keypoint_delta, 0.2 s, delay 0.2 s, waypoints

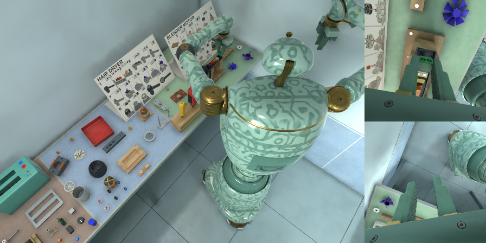R 614 868 911, 0 100 0, -2 0 -100, 25. L 184 1076 1093, 0 100 0, 75 0 -66, 19. Base. Camera 2029, -3 86 50, 100 4 0

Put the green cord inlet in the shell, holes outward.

R500500500 L500519500496500502503500496 B500500500
